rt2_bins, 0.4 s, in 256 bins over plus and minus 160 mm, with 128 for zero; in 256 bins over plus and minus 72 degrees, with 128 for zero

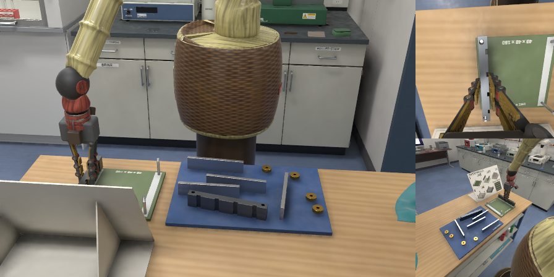R -233 -635 54, 0 1 -100, 98 21 0, 20. Base. Camera 407 -1542 749, -26 84 -48, 95 30 0

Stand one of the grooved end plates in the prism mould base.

0 128 128 120 128 128 128 190 128 128 128
